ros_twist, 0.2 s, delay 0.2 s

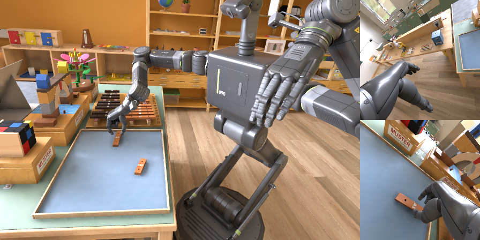R 449 -332 44, -1 0 -100, 82 -57 0, 17, tips 15 24 124, 15 69 126, 7 43 74, -10 40 66, -22 39 60. L 416 342 402, 0 0 -100, -100 0 0, 96, tips 15 12 123, 21 -106 124, 4 -106 125, -13 -107 122, -28 -104 102. Base. Camera 862 548 586, -60 -67 -44, -76 65 7

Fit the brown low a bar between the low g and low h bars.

right_twist: {linear: {x: -0.001, y: 0.000, z: -0.063}, angular: {x: 0.00, y: 0.00, z: 0.00}}
right_gripper: {position: 0.016}
right_thumb: {thumb_x: 0.000, thumb_y: 0.000, thumb_z: 0.000}
right_index: {index_x: 0.000, index_y: 0.000, index_z: 0.000}
right_middle: {middle_x: 0.000, middle_y: 0.000, middle_z: 0.000}
right_ring: {ring_x: 0.000, ring_y: 0.000, ring_z: 0.000}
right_little: {little_x: 0.000, little_y: 0.000, little_z: 0.000}
left_twist: {linear: {x: 0.000, y: 0.000, z: 0.000}, angular: {x: 0.00, y: 0.00, z: 0.00}}
left_gripper: {position: 0.096}
left_thumb: {thumb_x: 0.000, thumb_y: 0.000, thumb_z: 0.000}
left_index: {index_x: 0.000, index_y: 0.000, index_z: 0.000}
left_middle: {middle_x: 0.000, middle_y: 0.000, middle_z: 0.000}
left_ring: {ring_x: 0.000, ring_y: 0.000, ring_z: 0.000}
left_little: {little_x: 0.000, little_y: 0.000, little_z: 0.000}
cmd_vel: {linear: {x: 0.000, y: 0.000}, angular: {z: 0.00}}
